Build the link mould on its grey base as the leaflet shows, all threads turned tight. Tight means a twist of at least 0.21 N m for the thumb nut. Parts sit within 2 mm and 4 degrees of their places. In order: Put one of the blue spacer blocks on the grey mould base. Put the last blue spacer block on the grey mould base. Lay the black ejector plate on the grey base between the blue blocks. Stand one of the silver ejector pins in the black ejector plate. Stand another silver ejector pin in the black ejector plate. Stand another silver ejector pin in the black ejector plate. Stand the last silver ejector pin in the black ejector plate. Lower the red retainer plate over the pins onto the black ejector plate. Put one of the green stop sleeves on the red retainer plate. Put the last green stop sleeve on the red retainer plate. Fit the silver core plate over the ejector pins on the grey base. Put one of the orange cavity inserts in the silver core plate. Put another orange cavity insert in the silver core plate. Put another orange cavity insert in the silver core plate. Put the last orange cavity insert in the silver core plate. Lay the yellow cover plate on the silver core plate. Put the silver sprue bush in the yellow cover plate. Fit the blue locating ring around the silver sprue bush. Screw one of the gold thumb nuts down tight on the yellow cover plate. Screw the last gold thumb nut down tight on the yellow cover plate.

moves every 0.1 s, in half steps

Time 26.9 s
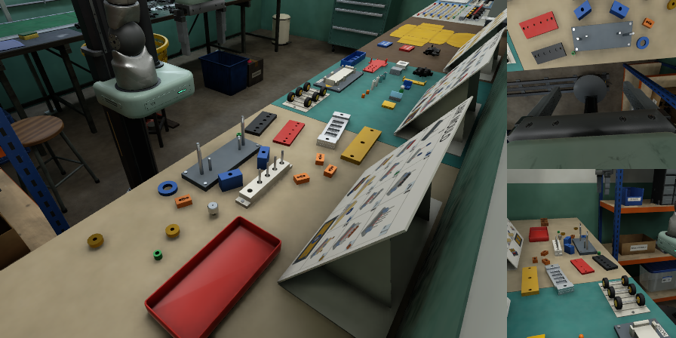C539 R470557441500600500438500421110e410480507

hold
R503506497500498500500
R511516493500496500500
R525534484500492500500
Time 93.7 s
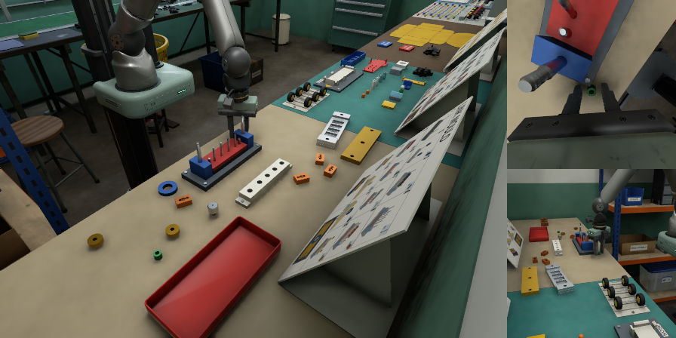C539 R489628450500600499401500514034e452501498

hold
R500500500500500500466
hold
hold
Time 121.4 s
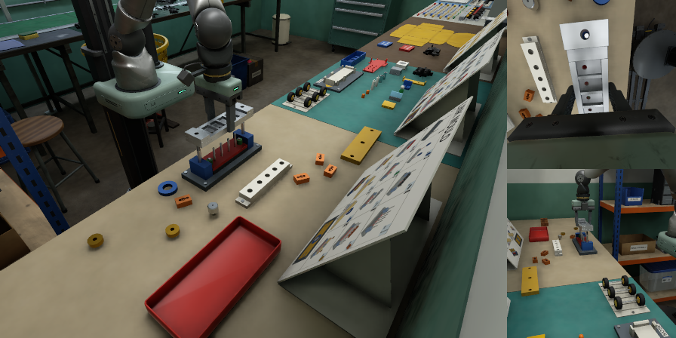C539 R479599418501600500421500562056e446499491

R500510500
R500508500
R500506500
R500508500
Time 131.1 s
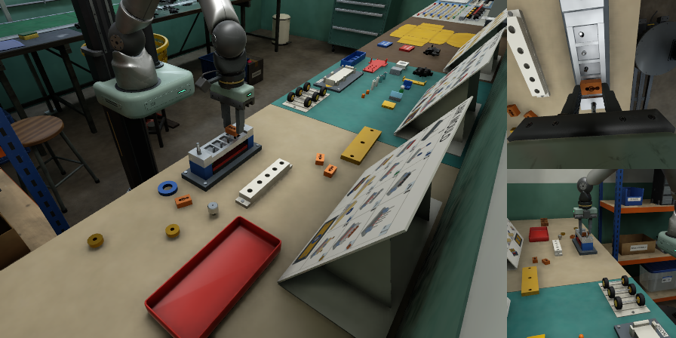C539 R486607427500600500422500563035e450501495

R500510500
R500510500
R500510500
R500510500
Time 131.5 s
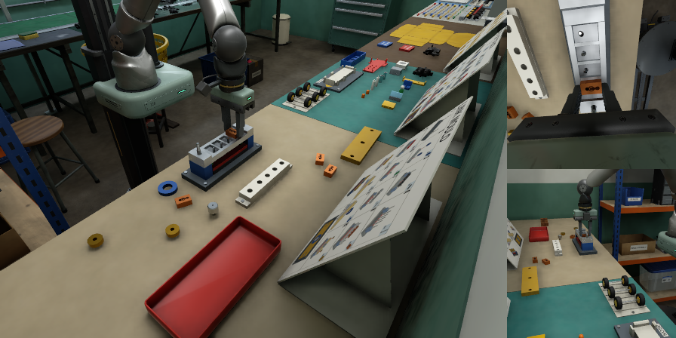C539 R486609427500600500422500563035e451502494

R500508500
hold
hold
R500502500500500500511
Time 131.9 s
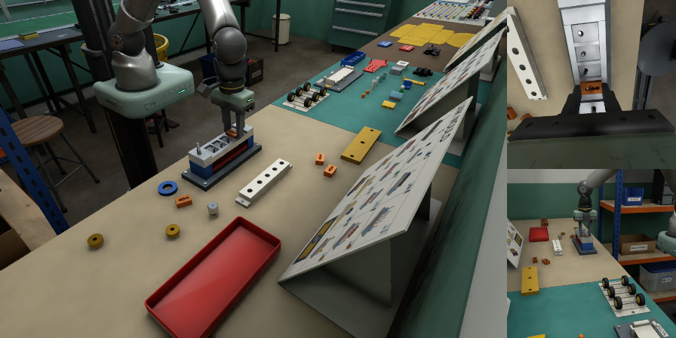C539 R486610427500600500422500563035e451502494

hold
hold
hold
R500496500
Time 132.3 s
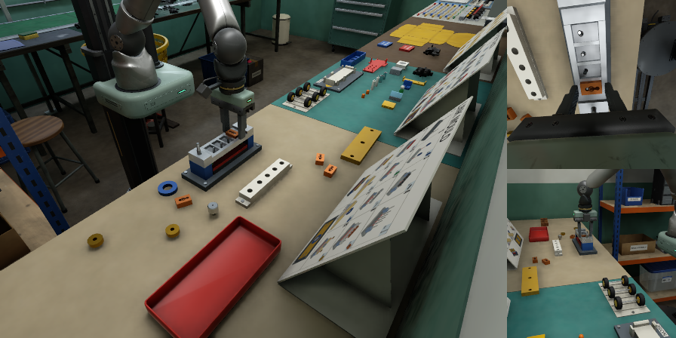C539 R486610427500600500422500563046e451502494

R500486500500498500500
R498470495500492500500
R491450484500478500500
R480442467500466500500
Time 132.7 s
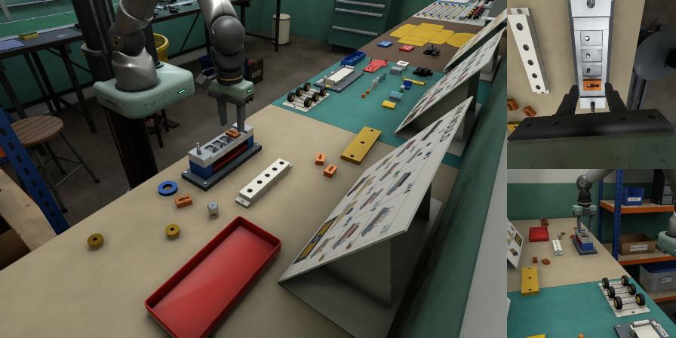C539 R485602424500600500415500553046e448500494

R466458441500462500500
R454480421500460500500
R449494413500460500500
R447498412500462500508
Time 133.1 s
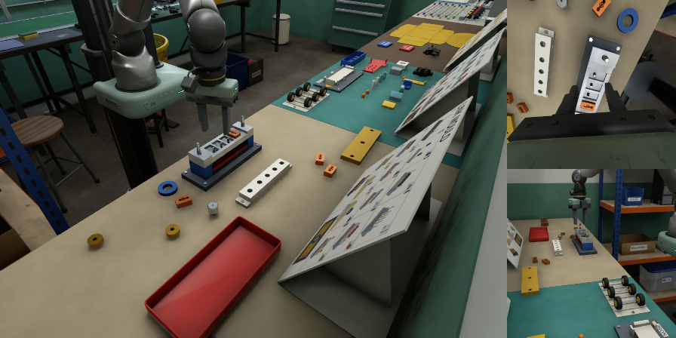C539 R475598407500600500403500525047e443500484

R448500411500462500500
R448500411500462500500
R448500411500462500500
R450512416500458500500
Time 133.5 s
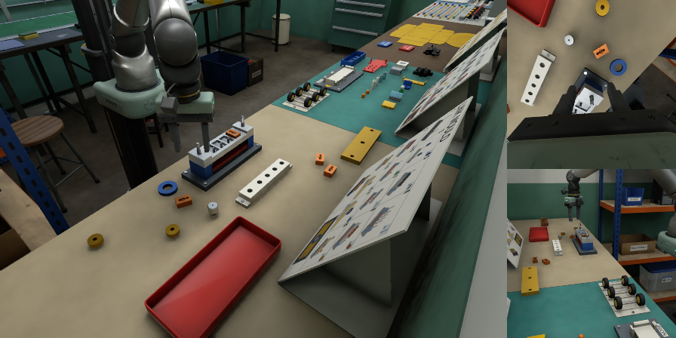C539 R464598387500600500400500496054e439506470

R457536427500454500500
R467560443498454499500e494544447
R483574470498460499500
R495572490498468499500
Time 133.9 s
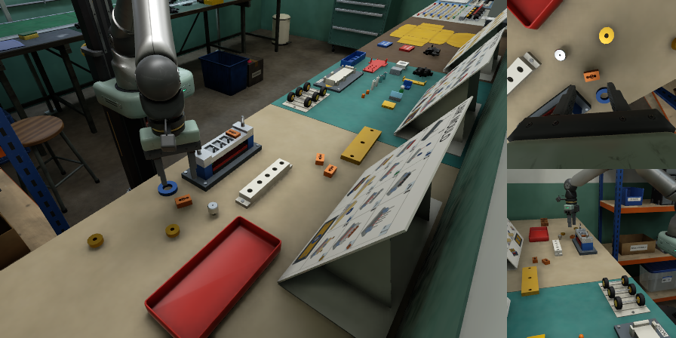C539 R458611377500600500407500464054e437515458

R499554497500480500500
R500530500499490502500
R501512503
hold
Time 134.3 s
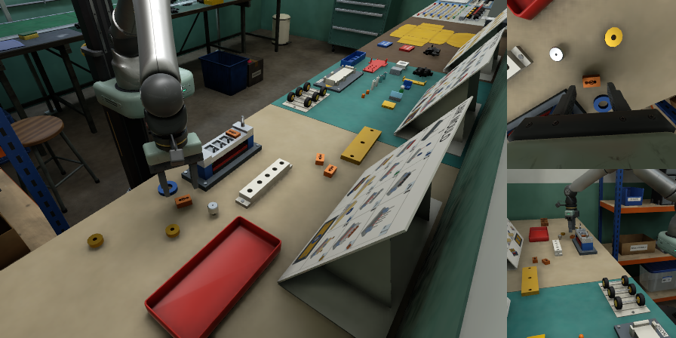C539 R458617377499600500409500458054e437518455

R500500500
hold
R500502500
R500508500
R500516500
R500526500
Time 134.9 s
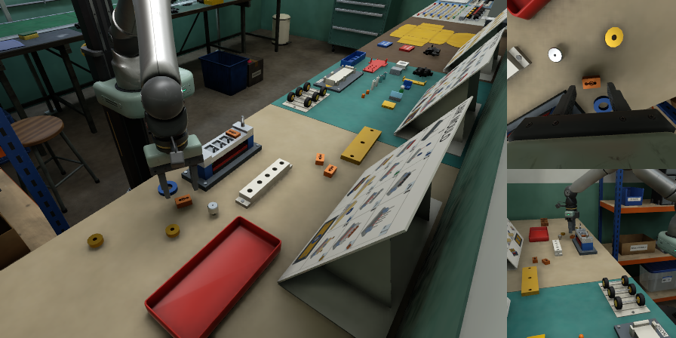C539 R458619377500600500409500458054e437519455

R500532500
R500530500
R500522500
R500512500
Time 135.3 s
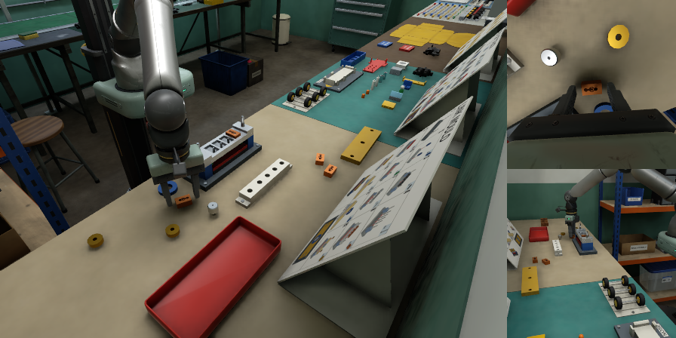C539 R458625377499600500409500458054e438522453

R498506499
R498504499
R500502500498500499460
R500500500498500499460
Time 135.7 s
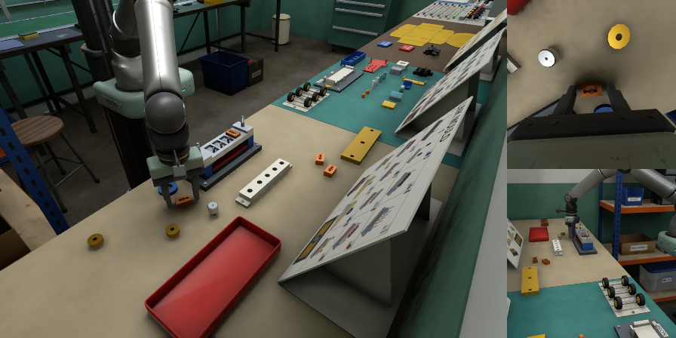C539 R458626377500600500409500458042e438522453

R500498500500500500460
R500500500500500500490
R500496500500498500490
R500486500500496500490
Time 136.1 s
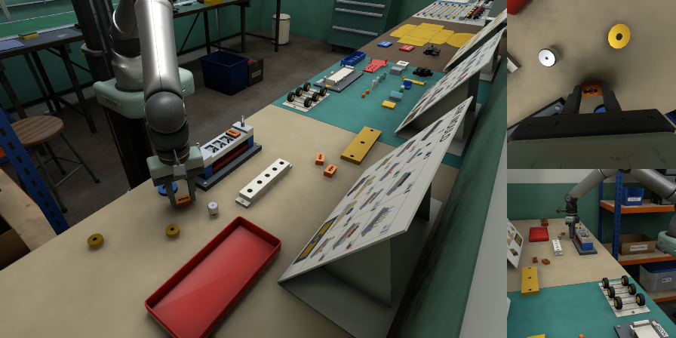C539 R458626377500600500410500457035e438522453

R501470498500488500500
R500450500500470500500
R500432500500452500500
R501420503500440500500
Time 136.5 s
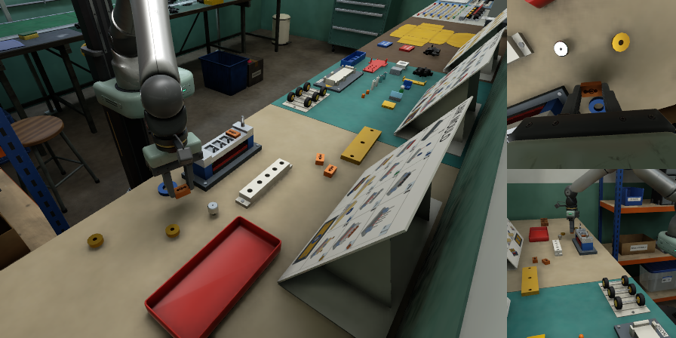C539 R458616377500600499421499439035e435517455

R504416506502434501500
R507422515502434501500
R513436528500434500500
R521448546500432500500
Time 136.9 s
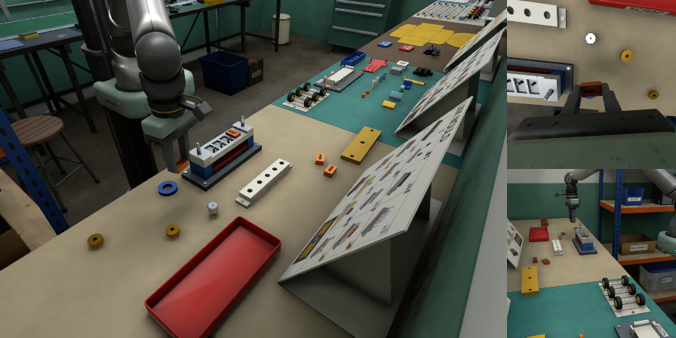C539 R460599381500600499461499408035e429508460

R527460559500432500500
R532470569500434500500
R536476575502434501500
R536484575502434501500
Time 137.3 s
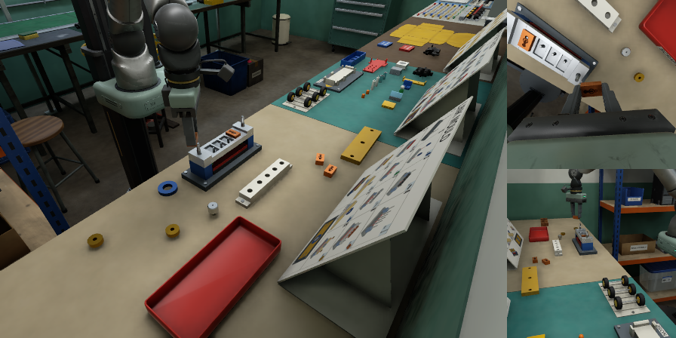C539 R466592395500600499511499401035e426499469

R533494567500434500500
R526510556500434500500
R519528541500434500500
R511544523503440499500
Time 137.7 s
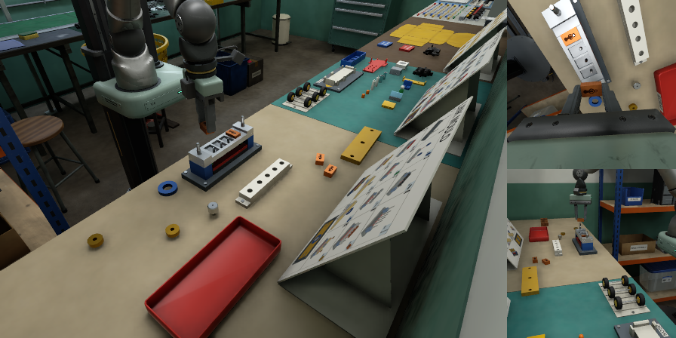C539 R472594408500600499559500419035e424495474

R506548513503450499500
R502540505500468500500
R499526502498484499500
R500512500
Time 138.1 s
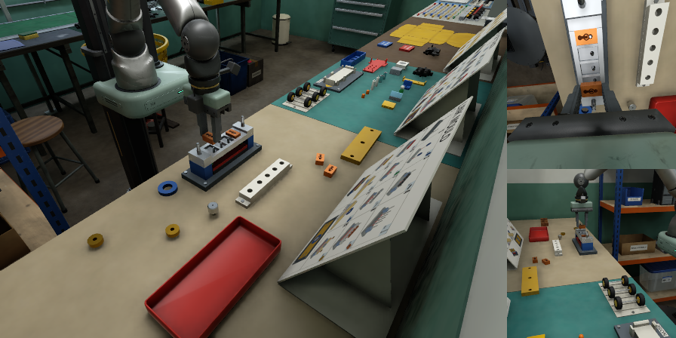C539 R473603410500600500578500437035e424498470

R500502500500498500500
R502498501
hold
hold
hold
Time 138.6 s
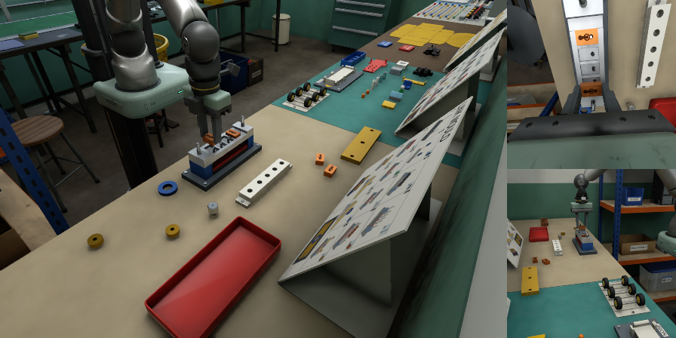C539 R473603410500600500578500438035e424498470

R500504500
R500508500
R500510500
R500510500
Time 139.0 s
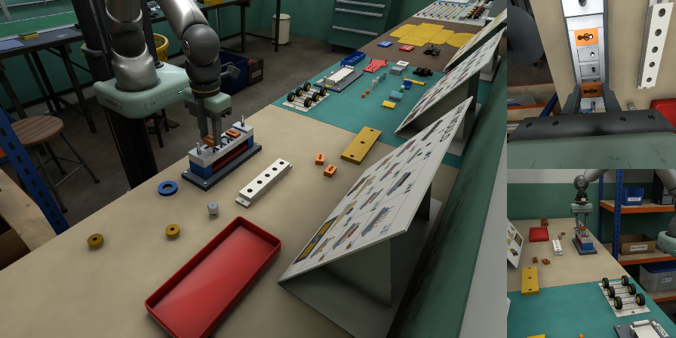C539 R473605410500600500578500438035e425498470

R500512500
R500510500
R500510500
R500508500
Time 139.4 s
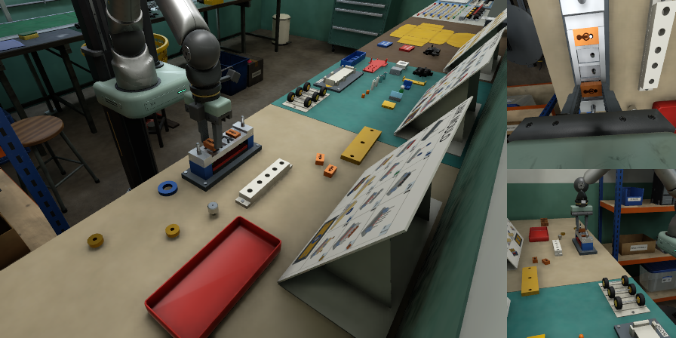C539 R473607410500600500578500438035e425499469

R500510500
R500510500
R500510500
R500508500
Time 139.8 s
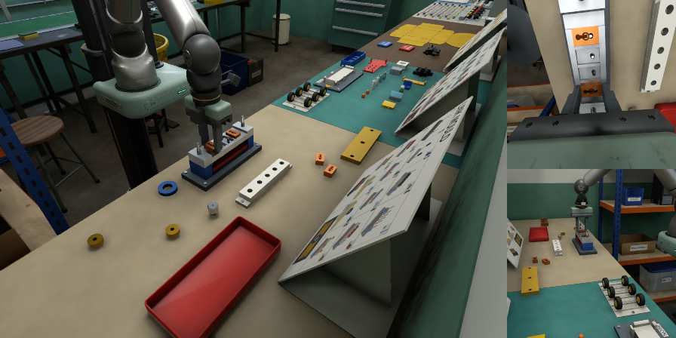C539 R473610410500600500578500438035e426500468

R500508500
hold
hold
R500502500500500500511
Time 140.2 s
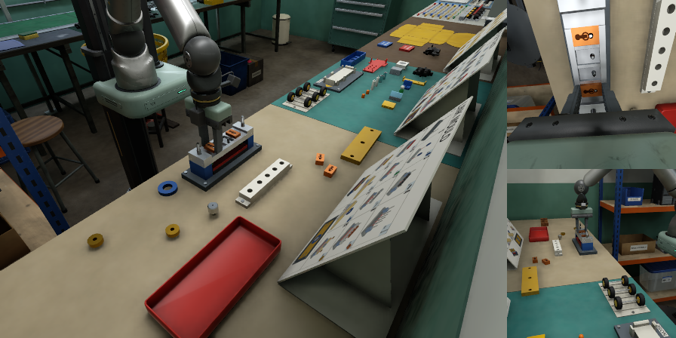C539 R473610410500600500578500438036e426500468

hold
hold
hold
R500496500
R500486500500502500500
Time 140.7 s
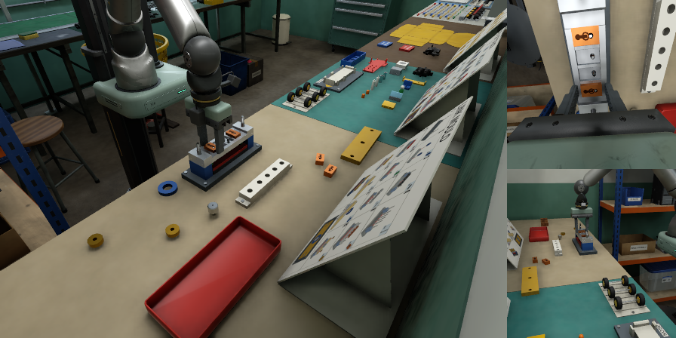C539 R473610410500600500578500438046e426500468

R508474501500510500500
R533466503500524500500
R559470507500536500500e536506517
R581490511500542500500
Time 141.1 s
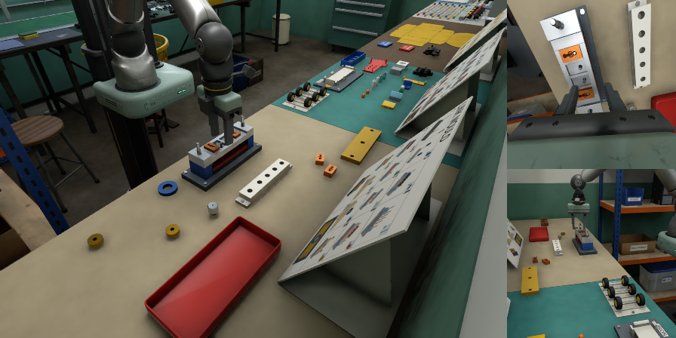C539 R482604411500600500564499423046e430500471

R598510512500542500500
R602518512500542500500
R602518512500542500508
R602516512500542500500
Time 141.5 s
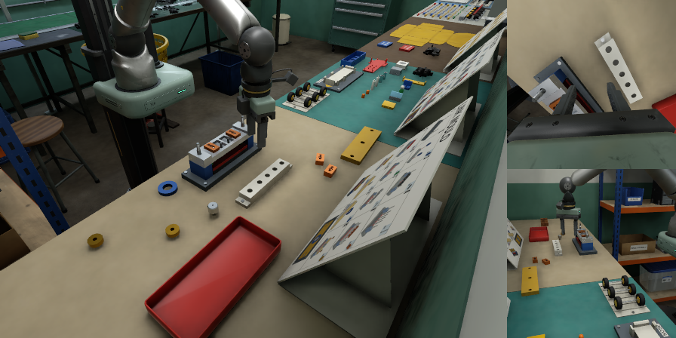C539 R505607414500600500536500407054e444509471

R604518513500540500500
R602518512500540500500
R602518512498542499500
R604516513498542499500
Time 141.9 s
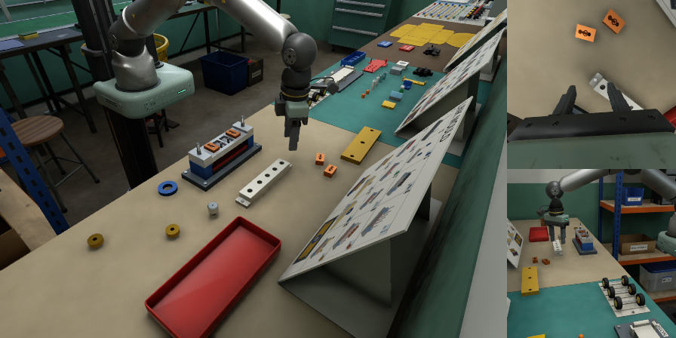C539 R527611417500600500505500400054e458524471

R600516513500540500500
R588520509500536500500
R572520507499532497500
R543522505499522497500
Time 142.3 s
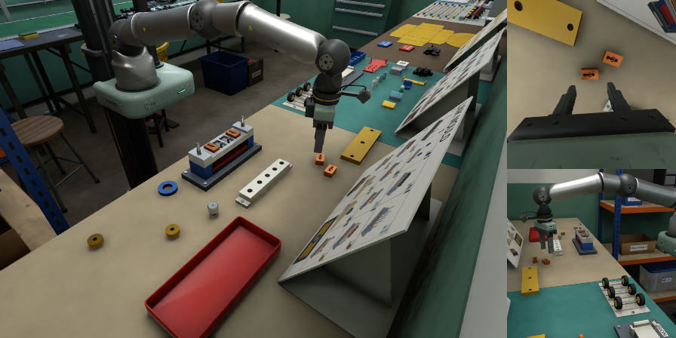C539 R545615419500600500479500402054e470547471

R516524502500514500500
R506516500
hold
hold
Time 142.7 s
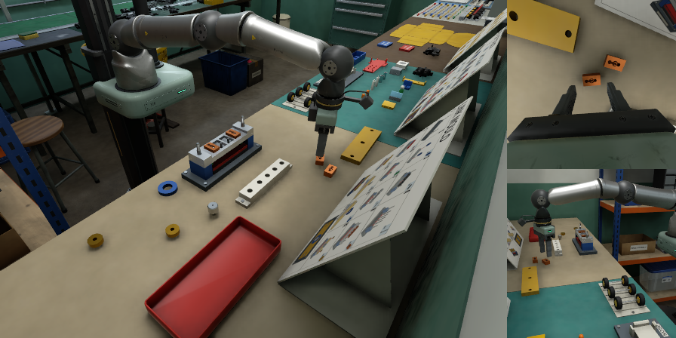C539 R546618419499600500475500403054e472554470

hold
R501514498
R500528500
R500536500
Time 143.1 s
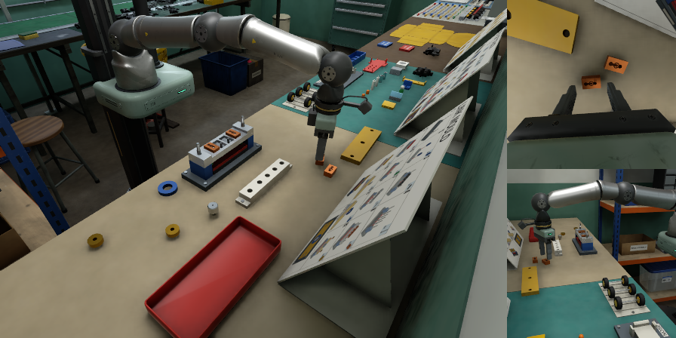C539 R546622419499600500475500403054e472555470

R500534500499500497500
R498526499
R500510500
hold
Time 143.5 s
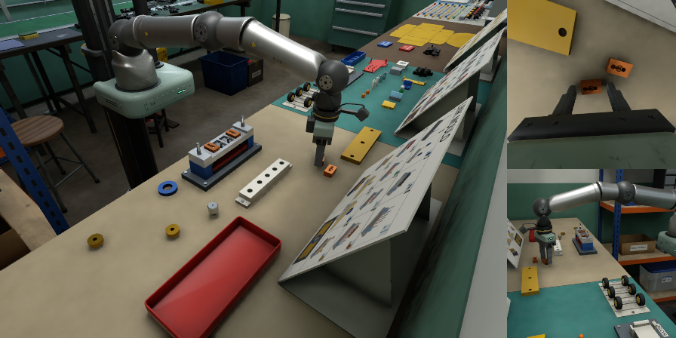C539 R546626419500600499475500403054e472555470

R500502500500500500460
R500500500500500500460
R500500500500500500461
hold
R500498500
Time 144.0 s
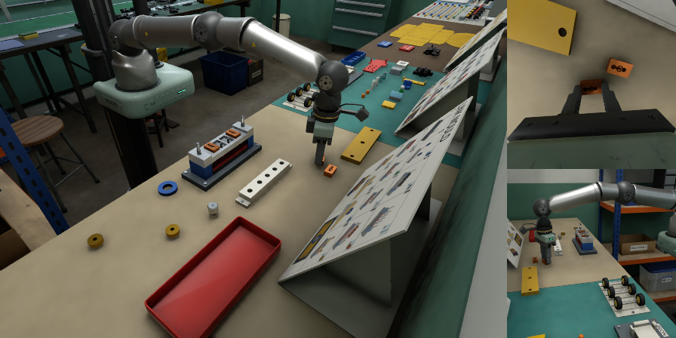C539 R546626419500600499475500403035e472555470

R500488500500498500500
R498474499500494500500
R492450499500480500500
R481434499500468500500
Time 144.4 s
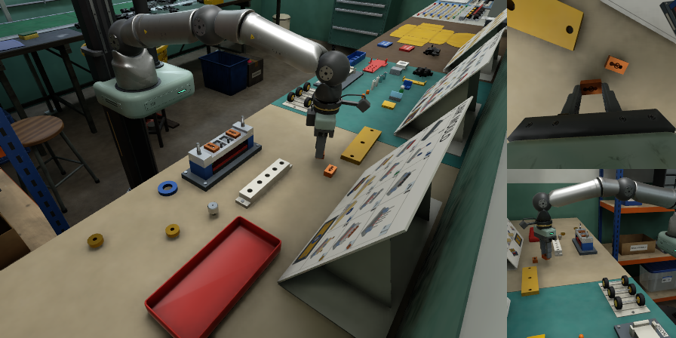C539 R545618419501600499486500401035e471551470

R453432500500460500500
R427442501500454500500
R409458503502454501500
R402474505501458503500
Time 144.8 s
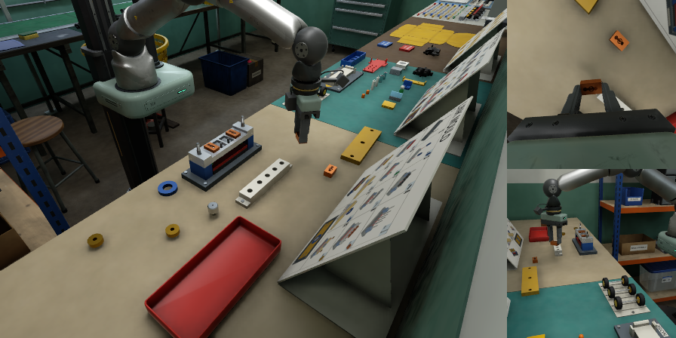C539 R528608419501600500519500402035e461526472

R399482503499460502500
R399482503500458500500
R399482502502458501500
R399482502501460503500e438440512
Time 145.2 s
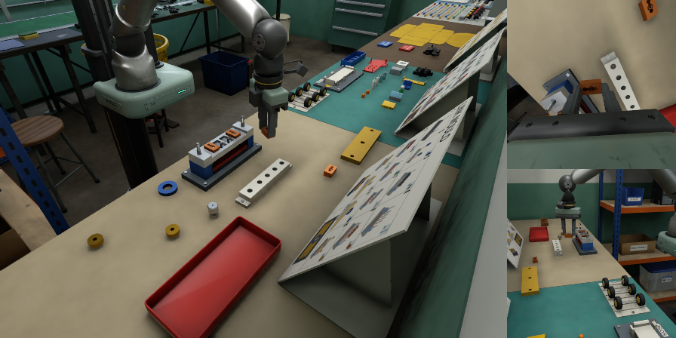C539 R506604419501600500549500413035e446509474

R399482502499460502500
R401482502500460500500
R408486501502462501500
R425494502502466501500
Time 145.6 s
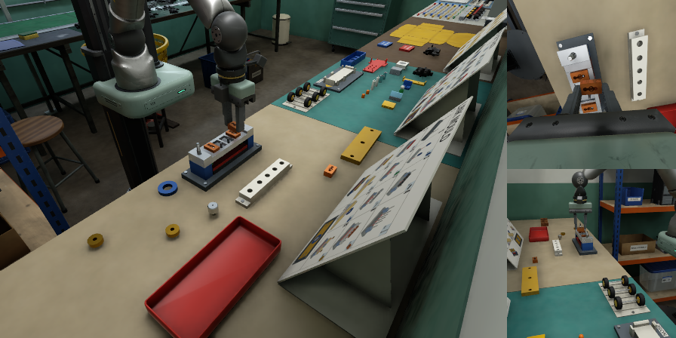C539 R485601420501600500572500431035e432498476

R454508502500476500500
R480516501500486500500
R496514499
R498504499
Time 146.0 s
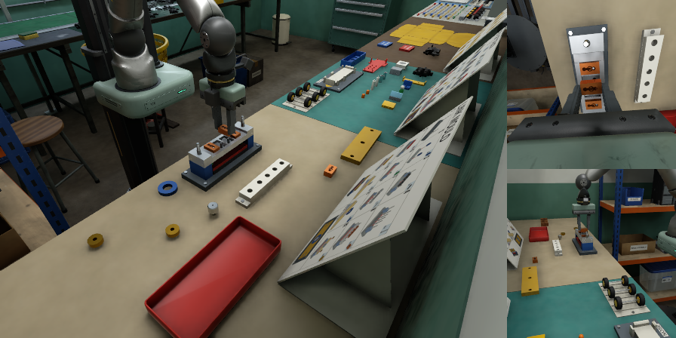C539 R481603420501600500578500438035e429496476

hold
hold
hold
R500504500
R500510500
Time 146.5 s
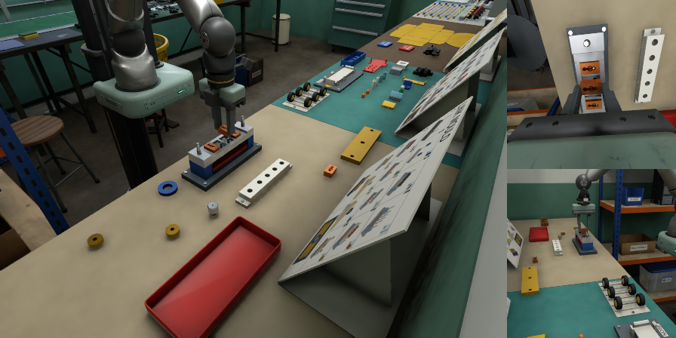C539 R481604420501600500578500438035e429496476

R500512500
R500510500
R500510500
R500510500
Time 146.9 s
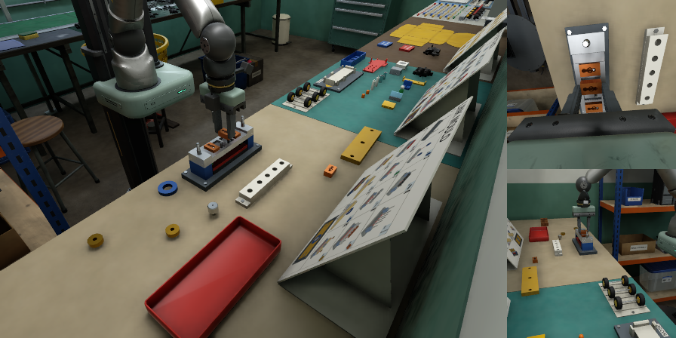C539 R481606420501600500578500438035e429497475

R498510499
R498508499
R500508500
R502510501
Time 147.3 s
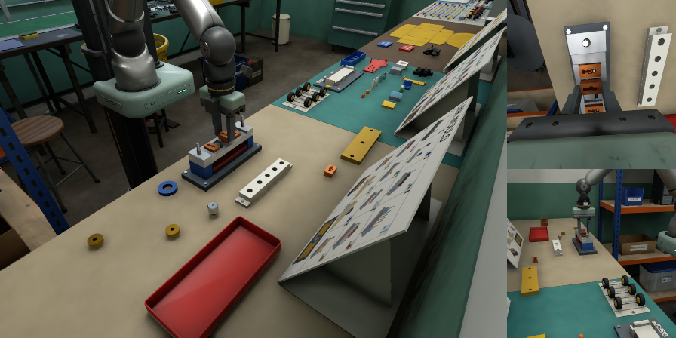C539 R481608420501600500578500438035e430498474

R500510500
R500510500
R500506500
hold
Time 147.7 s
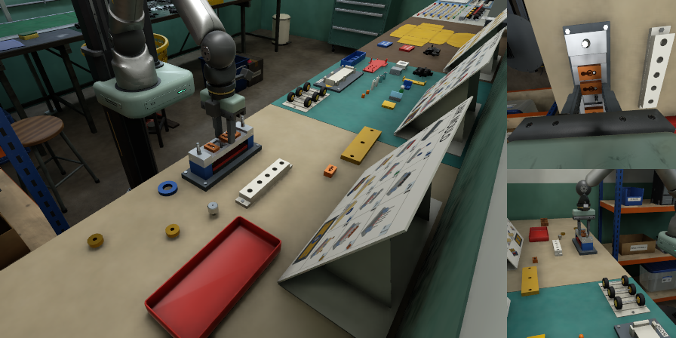C539 R481610420501600500578500438035e430498473

hold
R500500500500500500511
hold
hold
hold
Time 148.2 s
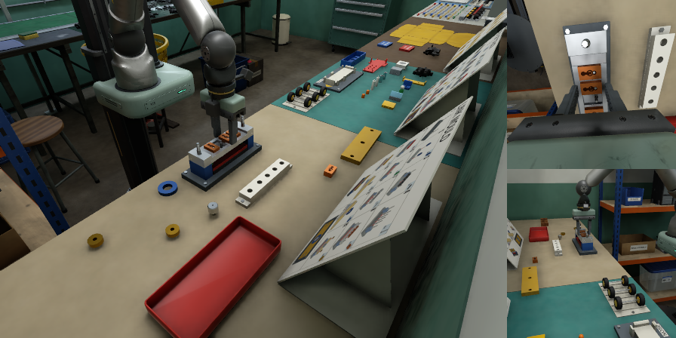C539 R481610420501600500578500438046e430498473

R500496500
R500486500500502500500
R509474499498512499500
R528466493497532497500
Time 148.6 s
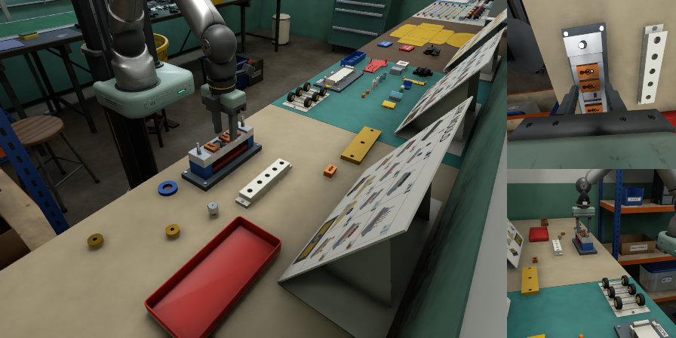C539 R482606420501600499573499432046e430497474

R554472488498548495500
R578492484498554493500
R595512479498554493500
R601518480498554493500
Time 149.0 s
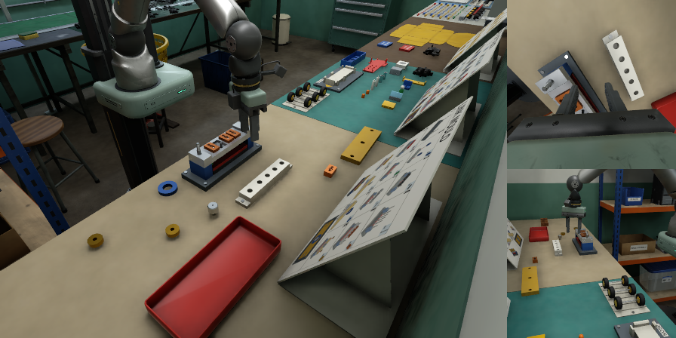C539 R500605416505600497540495409046e439503475

R601518480497556490508
R602516478497556490500
R602516478500556489500
R602518478500556489500
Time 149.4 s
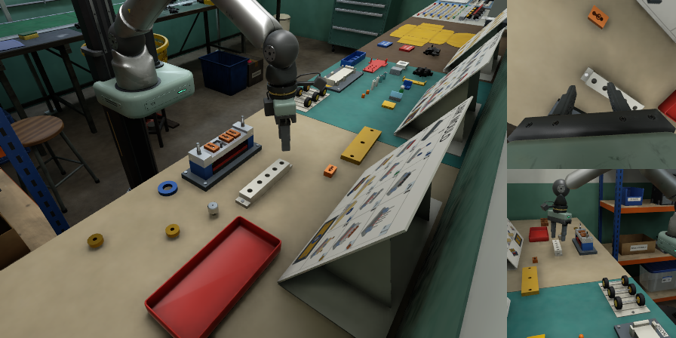C539 R523609411510599493498493400054e453516473

R601518480500554489500
R604518478502554488500
R597518478502552488500
R582518481502546488500
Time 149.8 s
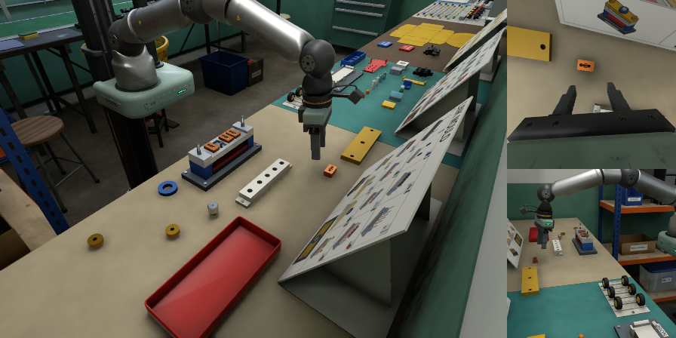C539 R544613407514598490459496409054e466537470

R565520485502540490500
R539522491501528492500
R517524495502516494500
R503510497501508498500
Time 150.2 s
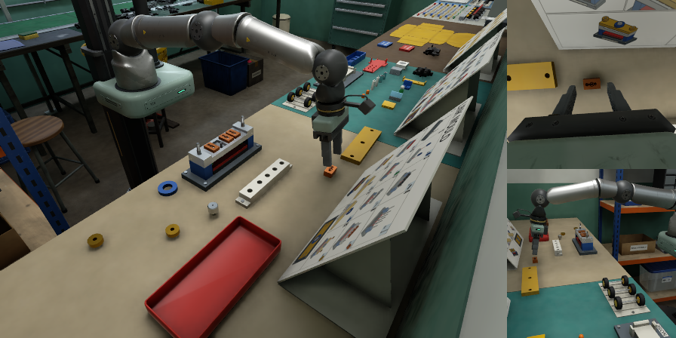C539 R551617406516598488443500418054e470554467

R501506498
hold
R500500500
hold
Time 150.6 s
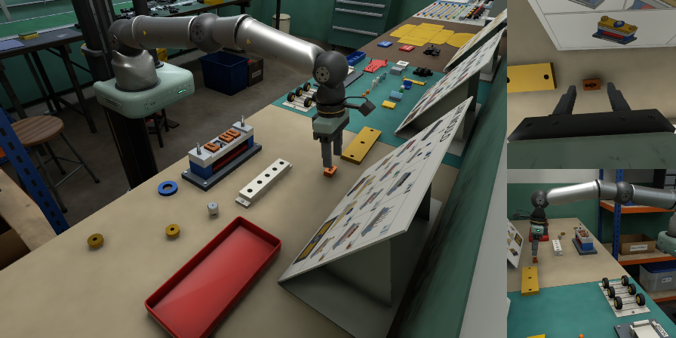C539 R552617406516598488442500418054e470555467

hold
R500504500
R500512500
R500524500499500497500
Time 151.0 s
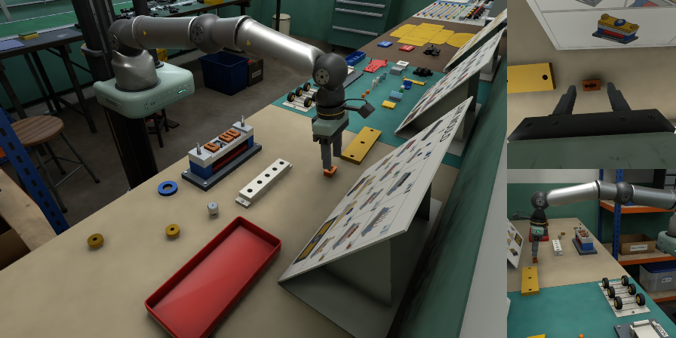C539 R551619406516598488442500418054e470556467

R500532500
R500528500
R500522500
R500512500
